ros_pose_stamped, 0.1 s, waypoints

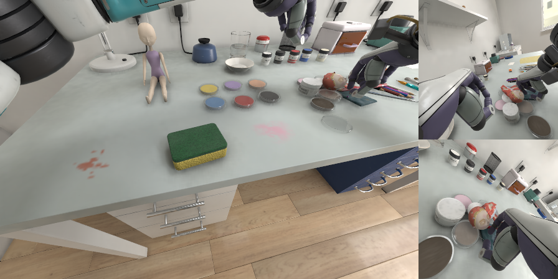R 504 -468 18, 0 -1 -100, 82 -58 0, 1, tips 18 33 104, 19 62 105, 7 37 86, -8 32 78, -18 33 70. L 581 -324 126, -14 -52 -84, -61 71 -34, 0, tips 17 -40 104, 20 -52 102, 7 -34 78, -8 -30 71, -17 -31 63. Camera 243 -17 209, 67 -15 -73, -21 -98 0
right_pose: {position: {x: 0.5043, y: -0.4678, z: 0.0177}, orientation: {x: 0.888, y: 0.460, z: -0.002, w: 0.002}}
right_gripper: {position: 0.0013}
right_thumb: {thumb_x: 0.0179, thumb_y: 0.0330, thumb_z: 0.1042}
right_index: {index_x: 0.0186, index_y: 0.0621, index_z: 0.1045}
right_middle: {middle_x: 0.0066, middle_y: 0.0365, middle_z: 0.0863}
right_ring: {ring_x: -0.0084, ring_y: 0.0317, ring_z: 0.0785}
right_little: {little_x: -0.0183, little_y: 0.0326, little_z: 0.0703}
left_pose: {position: {x: 0.5812, y: -0.3240, z: 0.1258}, orientation: {x: 0.294, y: -0.913, z: 0.238, w: 0.153}}
left_gripper: {position: 0.0000}
left_thumb: {thumb_x: 0.0170, thumb_y: -0.0403, thumb_z: 0.1036}
left_index: {index_x: 0.0203, index_y: -0.0516, index_z: 0.1018}
left_middle: {middle_x: 0.0071, middle_y: -0.0339, middle_z: 0.0779}
left_ring: {ring_x: -0.0081, ring_y: -0.0297, ring_z: 0.0706}
left_little: {little_x: -0.0174, little_y: -0.0310, little_z: 0.0630}

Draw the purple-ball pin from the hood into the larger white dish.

right_pose: {position: {x: 0.5037, y: -0.4696, z: 0.0163}, orientation: {x: 0.896, y: 0.444, z: -0.002, w: 0.002}}
right_gripper: {position: 0.0006}
right_thumb: {thumb_x: 0.0179, thumb_y: 0.0324, thumb_z: 0.1033}
right_index: {index_x: 0.0186, index_y: 0.0624, index_z: 0.1046}
right_middle: {middle_x: 0.0065, middle_y: 0.0357, middle_z: 0.0857}
right_ring: {ring_x: -0.0083, ring_y: 0.0310, ring_z: 0.0773}
right_little: {little_x: -0.0176, little_y: 0.0322, little_z: 0.0698}
left_pose: {position: {x: 0.5814, y: -0.3235, z: 0.1254}, orientation: {x: 0.298, y: -0.912, z: 0.236, w: 0.151}}
left_thumb: {thumb_x: 0.0177, thumb_y: -0.0425, thumb_z: 0.1024}
left_index: {index_x: 0.0201, index_y: -0.0499, index_z: 0.1006}
left_middle: {middle_x: 0.0070, middle_y: -0.0338, middle_z: 0.0775}
left_ring: {ring_x: -0.0082, ring_y: -0.0296, ring_z: 0.0696}
left_little: {little_x: -0.0170, little_y: -0.0315, little_z: 0.0632}
